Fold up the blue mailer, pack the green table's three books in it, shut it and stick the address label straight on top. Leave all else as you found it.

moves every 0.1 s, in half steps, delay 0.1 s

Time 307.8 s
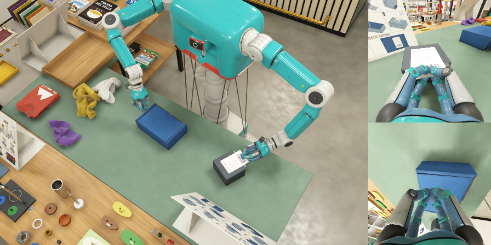C555 R414836517504595468600498507001t500493623i507500623m500507623r493500624e384762597 L538851450407524472463431563000t500507623i507500623m500493622r494500623e614771476

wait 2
Rt500504498 L505484504
L509470507
L516456511499500502500
Rr506500497 L518444511
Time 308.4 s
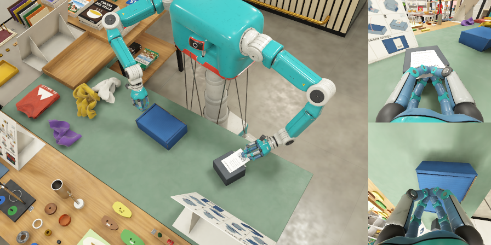C555 R414836517504595468600498507001t500493623i507500624m500507623r493500624e384762597 L540847451407525472463431562000t500506623i506500623m500493622r494500623e615768476

L520438512
L520438512499500504500
L512460508
Rt500503498
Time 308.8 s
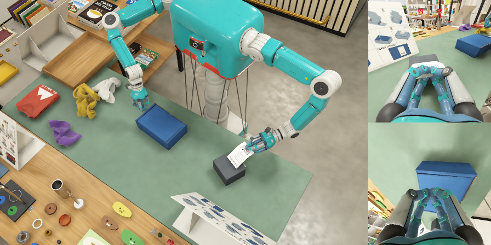C555 R414836517504595468600498507001t500493623i507500624m500507623r493500624e384762597 L544835453407523471464431563000t500506623i506500623m500494622r494500623e616755475

hold
hold
R504504478492496498500i494500497 L464498523498498499500
R507510458485494494500 L429500547498494499500
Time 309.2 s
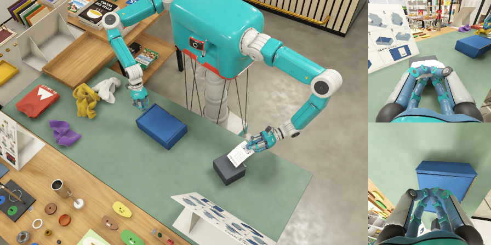C555 R414836516505595468600498507001t500493623i507500623m500507623r493500624e384762597 L543834454407522471464431563000t500506623i506500623m500494622r494500623e616754475

R507508469m500495497 L414500555499492502500e499548504
R503500490496498499500 L415500553499492502500e495560505
L414500555499492502500
L415500557499492502500
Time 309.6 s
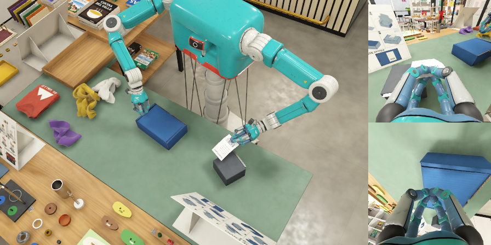C555 R415837511508592462599495510002t500493623i507500623m500507623r493500624e385765595 L524835465409521465461431561000t500506623i506500623m500494622r494500623e616763476

R500498500 L416500555500492500500
L415500553500492500500
L414500555499492502500e461598520
L414500555498492501500
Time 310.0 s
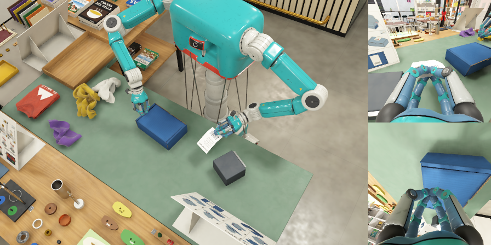C555 R415838511508592462599496510002t500493623i507500623m500507623r493500624e385765595 L505835477411520459458431558000t500506623i506500623m500494622r494500623e613783481

L414500555498492499500
L417500554500492500500
Rr505500497 L417500554500492500500i482501488m500517490r518501488
L415500553498492499500
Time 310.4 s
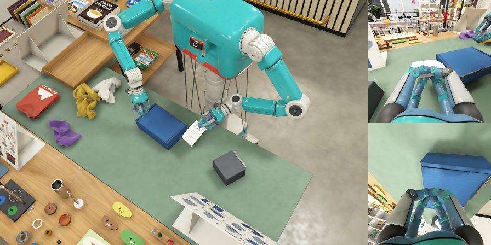C555 R415838511508592462599496510002t500493623i507500623m500507623r493500624e385765595 L487836488414519454455431556000t500506623i506500623m500494622r494500623e600804487

Rt500503498 L414500555498492501500
L414500555499492502500
L414500555499492502500i482501488m500517489r519501488
L414498555500492500500i482501488r519501488
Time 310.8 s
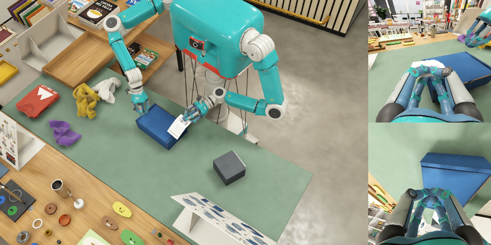C555 R415837511508592462599496510002t500492623i507500623m500507623r493500623e385765595 L467836500417518448452431553000t500506623i506500623m500494623r494500623e581821497

L416498555500492500500i482501488r519501488
Rt500499500i499500500m500501500r500500501 L419500552500494500500i482501488r519501487
Rt500501500i498500500m500499500r501500500 L429506547500494500500i482501488r519501487
Rt500501500 L446512539500494500500i482501488r519501487
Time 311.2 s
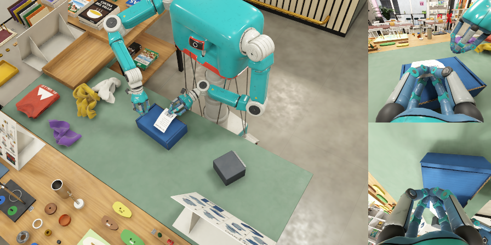C555 R415838511508592462599496510004t500492623i508500624m500508623r492500624e385765595 L449837511420518443449431551000t500506623i506500623m500494622r494500623e560829510

L471508521i482501488r519501487
Rt500502499 L492502506i482501488r519501487
L502498501i482502488r519502487
Ri499500499m500501499 Li482502488r519502487
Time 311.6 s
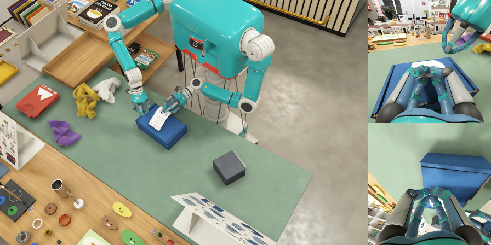C555 R415838511508592462599496510004t500492623i508500625m500508624r492500624e385765595 L444838515421518441448431550000t500506623i506500623m500494622r494500623e551829515

L502500501502502499500i482502488r519502487
L502514501505502495500i482502488r519502487
Rt500499499i499500499m500502499r500500499 L502528499507502490500i482502488r519502487
Rt500500497i494500496m500496497r505500496 L504530501511500482500i482502488r519502487
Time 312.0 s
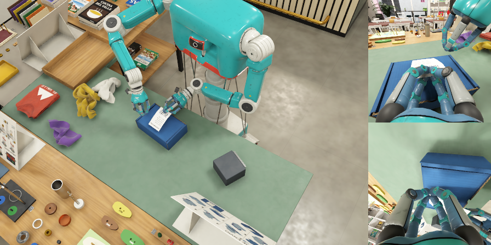C555 R415838511508592462599496510005t500492623i508500624m500510623r492500624e385765595 L444841515421521443446431548000t500506623i506500623m500494622r494500623e552829515

Rm500495497 L505526504514500481500i482502488r519502487
Rt500501498i494500497m500495498 L503514505510500488500t500487492i482502488r519502487
Li482502488r519502487
Rt500502500 Li482502488r519502487
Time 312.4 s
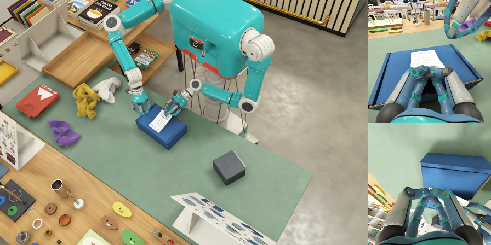C555 R415838511508592462599496510005t500491621i506500623m500509622r493500622e385765595 L444846516424534445439434544000t500506623i506500623m500494622r494500623e551830516

Li482502488r519502487
Li482502488r519502487
R517502490 Li482502489r519502488
R548514470 Li482502489r519502488
R569524455 Li482502488r519502487
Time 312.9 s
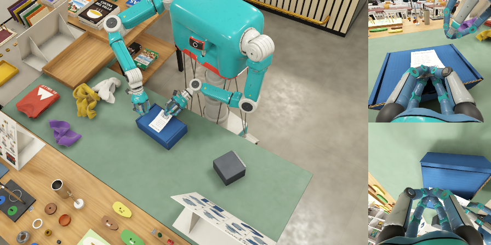C555 R417838510508592462599495510004t500491622i506500623m500509622r493500622e386766594 L444846516424534445439434544000t500506623i506500623m500494623r494500623e551830516

R571530455 Li482502488r519502487
R555530468r504500498 Li482502488r519502487
R527530485 Li482502488r519502487
R507530496 Li482502488r519502487
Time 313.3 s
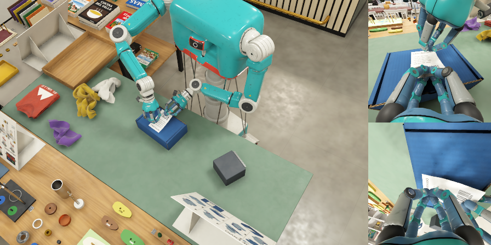C555 R430844501508592462599495510004t500491622i506500623m500509622r493500622e394772583 L444846515424534445439434544000t500506623i506500623m500494623r494500623e551830516

R502530501 Li482502488r519502487
R502524501r505500498 Li482502488r519502487
R501514502t500505498i492500496m500492496r509500496 Li482502488r519502487
R501514502t500513492i480500486m500480487r521500486 Li482502488r518502487
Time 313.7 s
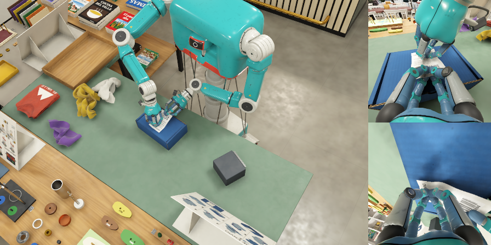C555 R431849500508592462599496510004t500491621i505500622m500509622r493500622e396775582 L444846516424534445439434544000t500506623i506500623m500493623r494500623e551830516

Rt500521486i470500475m500470476r531500475 Li482502488r518502487
Rt500521485i470500474m500469475r531500473 Li482503489r518502488
Li482503489m501517489r518503488
Rt500520486r530500474 Li482503489m501517489r518503488
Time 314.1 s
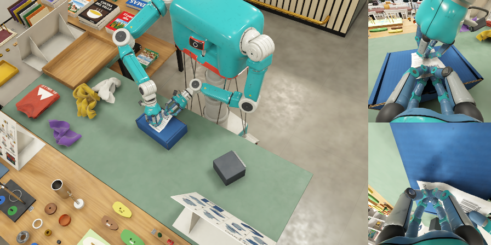C555 R431850500508592461599496510000t500494620i504500621m500507621r495500622e396775582 L444846516424534445439433543000t500506623i506500623m500493623r494500623e551830516

Lt500493496i490502494m500510494r511502494
Lt500499500i499500500m500501500r501500500
Rt500521486 Lt500501500i501500500m500499500r499500500
Lt500503500i503500500m500497500r498500500
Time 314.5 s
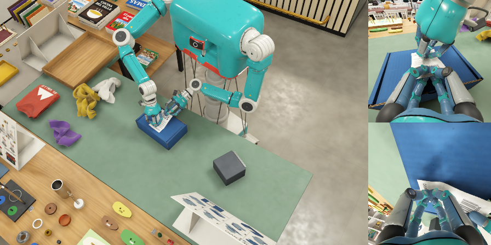C555 R431850500508592461599496510000t500494620i504500621m500506621r495500622e396776582 L444846516424534445439433544001t500507623i507500623m500493623r494500623e551830516

Lt500504499i503500499m500496499r497500499
Ri470500474 Lt500507499i507500499m500493499r493500499
Lt500512500i511500500m500487500r487500499
Lt500509500m500485500
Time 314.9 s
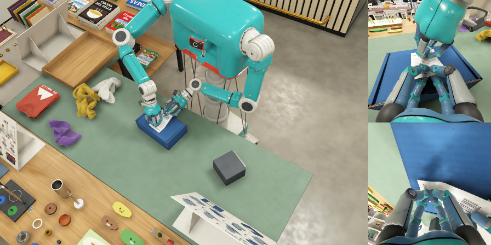C555 R431850500508592461599496510000t500494621i504500621m500506621r495500622e396775582 L444846516423534445439433544008t500511623i510500623m500490622r490500623e551830516

Lm500485501r493500501
Lt500501500m500488501
Lm500492501
hold
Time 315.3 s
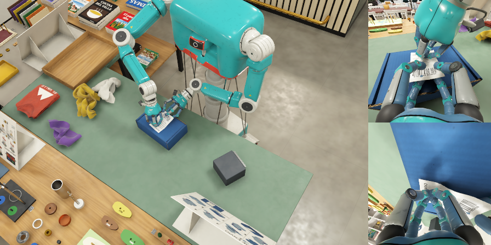C555 R431850500508592461599496510000t500494621i504500622m500506621r495500622e396776582 L444846516423534445440433544029t500520623i519500623m500478622r480500623e551830516

Lm500495502
hold
Lm500496502
L508498502m500497502
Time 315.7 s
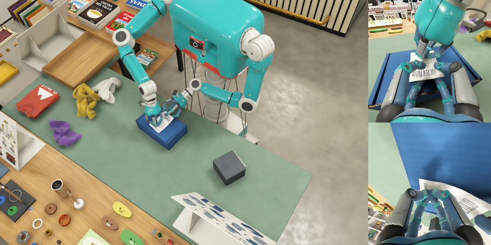C555 R431850500508592461599496510000t500494621i504500622m500506621r495500622e396776582 L444846516423534445439434544030t500520623i520500623m500477622r480500623e551830516

L521492512
L534486512504496501500m500498502
L542482497513490504500m500502500
L543484481521484508500m500505499
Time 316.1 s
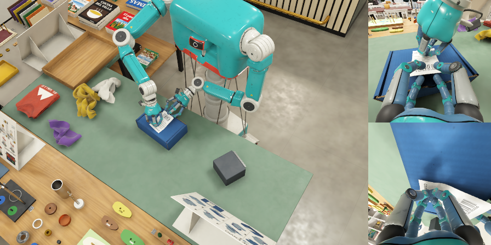C555 R431850500508592461599496510000t500494621i504500622m500506621r495500622e396776582 L448844518424534445439433542032t500520623i520500623m500474624r480500623e555830517

L545484467525478509500
L544486462526476509500m500504499
L544486462528476510500
L542486462529478508500i501500500m500501500
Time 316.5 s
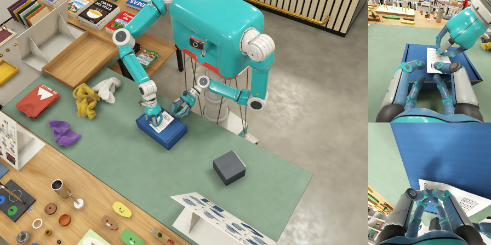C555 R431850500508592461599496510000t500494621i504500622m500506621r495500622e396776582 L458841511430540441439423520028t500520623i520500623m500479624r480500623e563830520

L538486461529478506500
L533486464530480504500t500501501i502500500m500499500r499500500
L529486464532480505500
L527486464534480503500t500502500i502500500m500498500r498500500
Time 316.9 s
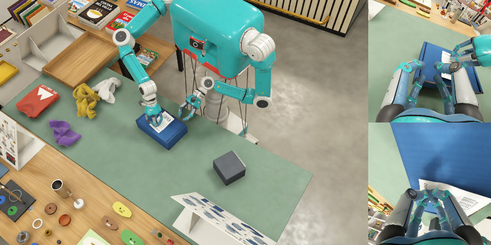C555 R431850500508592461599496510000t500494621i504500622m500506621r495500622e396776582 L467839503438551440442419492027t500520623i521500623m500480624r480500623e569830521

L526488466534482503500
L524486465532484503500t500503500i502500500m500498500r497500500
L524486465533484501500t500502500
L522486465533484501500t500502500i502500500m500498500r497500500
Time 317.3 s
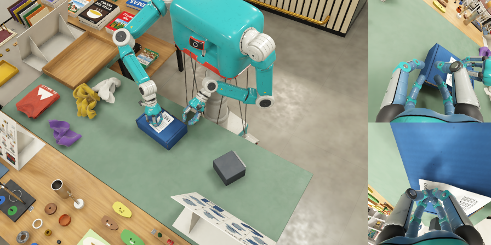C555 R431850500508592461599496510000t500494621i504500622m500506621r495500622e396776582 L473837496444564447447423465031t500522623i522500623m500478624r478500623e570830522

L522486465533482501500
L524486465535482501500t500502500i502500500m500497500r498500500
L524486465534484503500i502500500
L525486463532484503500t500502500i503500500m500497500r498500500
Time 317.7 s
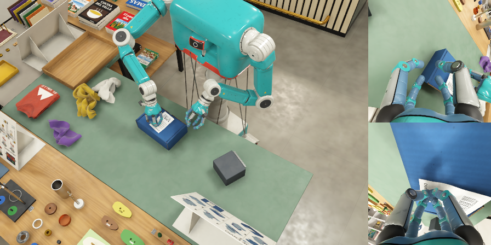C555 R431850500508592461599496510000t500494621i504500622m500506621r495500622e396776582 L478835489449575459453435440035t500524623i524500623m500476624r475500623e567830521

L524488465533482501500i502500500e474504497
L520490472527486501500t500501500
L510494486515494500500
hold
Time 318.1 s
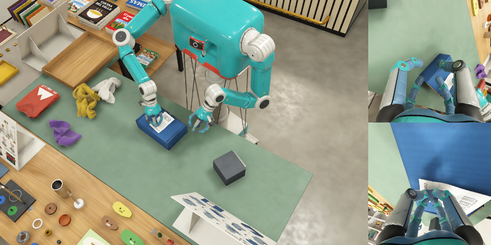C555 R431850500508592461599496510000t500494621i504500622m500506621r495500622e396776582 L484832482452583472462451421040t500526623i527500623m500473624r474500624e563830519

hold
hold
hold
L499498498
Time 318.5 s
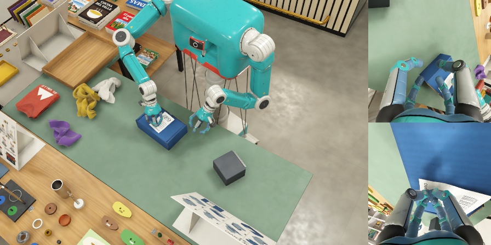C555 R431850500508592461599496510000t500494621i504500622m500506621r495500622e396776582 L484832481452584473463453420040t500526623i527500623m500473624r473500624e563830519

hold
hold
L498500499
hold
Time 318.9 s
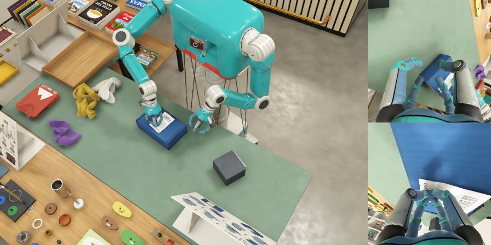C555 R431850500508592461599496510000t500494621i504500622m500506621r495500622e396776582 L484832481452584473463453420040t500526623i527500623m500473624r473500624e563830519

hold
L481510515501504488500t500506500i505500500m500495500r495500500
L462522533503510476500t500504500i504500500m500497500r496500500
L452526538502514471500t500510500i510500500m500490500r490500500e436496484
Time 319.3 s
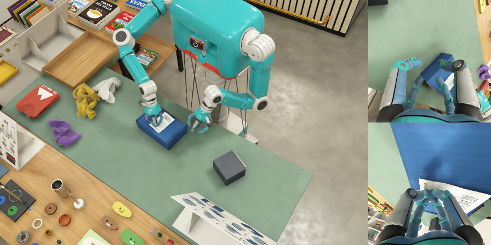C555 R431850500508592461599496510000t500494621i504500622m500506621r495500622e396776582 L481834484457586474458456421044t500529623i528500623m500471624r472500624e560830518

L452526537502514469500t500502500i503500500m500497500r497500500e432494489
L454526539504514470500t500509500i510500500m500490500r490500500
L456526540504512472500t500502500i503500500m500497500r497500500
L459530534502510478500t500511500i511500500m500489500r489500500
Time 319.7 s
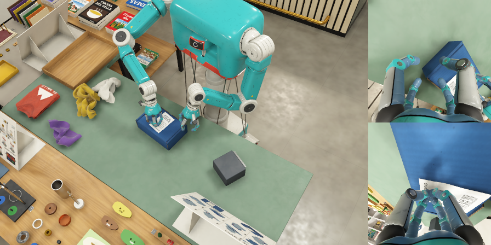C555 R431850500508592461599496510000t500494621i504500622m500506621r495500622e396776582 L471841492475595480441468425059t500536623i536500624m500464624r464500624e546829515

L467532528502506484500
L475534522502504492500
L484530514m500496499
L492518508
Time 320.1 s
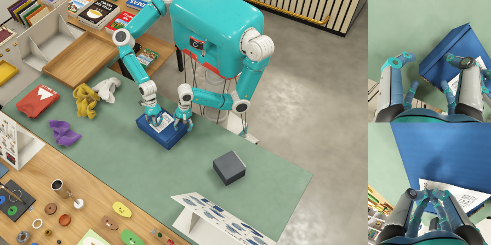C555 R431850500508592461599496510000t500494621i504500622m500506621r495500622e396776582 L465848498484597482435476428076t500545623i544500624m500456624r456500624e538827515

hold
hold
hold
L495498503r499500499
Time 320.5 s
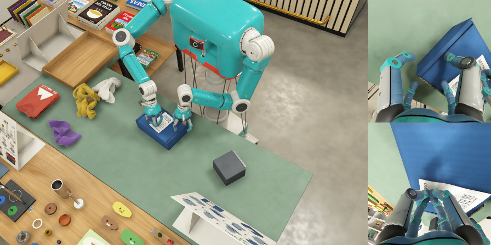C555 R431850500508592461599496510000t500494621i504500622m500506621r495500622e396776582 L464850498483597482435475428077t500545623i545500624m500455623r455500624e538827515

L490498506
L486498506e487498511
L488498507
L493498504
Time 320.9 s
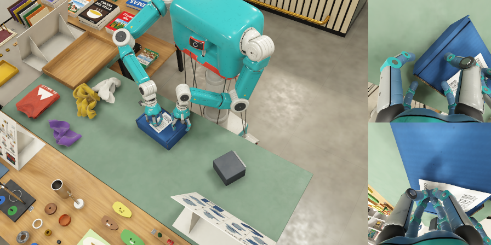C555 R431850500508592461599496510000t500494621i504500622m500506621r495500622e396776582 L462850500484597482436475428078t500545623i545500624m500454623r455500623e537827516

hold
hold
hold
R501508504 L500500500
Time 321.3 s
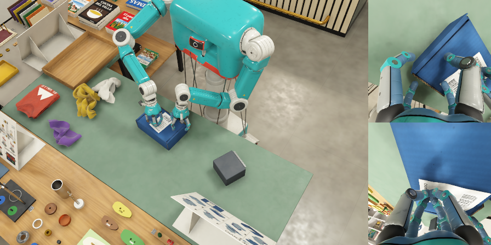C555 R431850500508592461599496510000t500494621i504500622m500506621r495500622e396776582 L461850500484597482435475428078t500545623i545500624m500454623r455500623e536827517

R501504504 L498502501
Lr500500501
hold
L499500502
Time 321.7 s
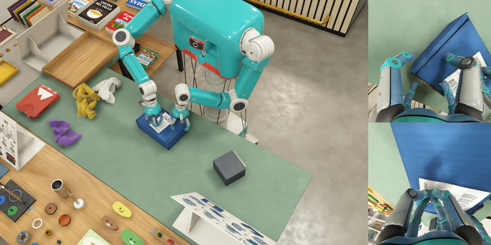C555 R431849500508592462599496510000t500494621i504500622m500506621r495500622e396775582 L461850500483597482435475428078t500545623i545500624m500454623r456500623e536827517

L499500504r498500501
L498502506
L500502506
L500502508r495500501
L500502508r494500501
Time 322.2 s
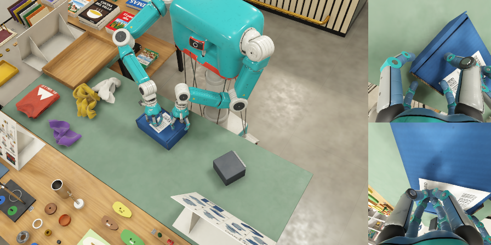C555 R431849500508592462599496510000t500494621i504500622m500506621r495500622e396775582 L461850501483597482436475428078t500545623i545500624m500454623r458500623e536827517

hold
Lr493500501
Lr493500500
Lr492500500
